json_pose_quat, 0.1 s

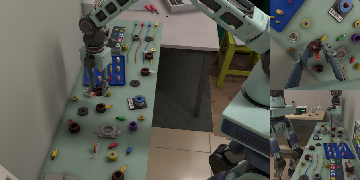R 569 180 100, -1 0 -100, -99 -16 1, 39. Camera -100 834 933, 45 -59 -67, -79 -61 1
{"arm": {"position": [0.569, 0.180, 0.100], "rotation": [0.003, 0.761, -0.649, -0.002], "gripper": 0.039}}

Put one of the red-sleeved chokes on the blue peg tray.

{"arm": {"position": [0.584, 0.123, 0.097], "rotation": [0.003, 0.639, -0.769, 0.000], "gripper": 0.001}}
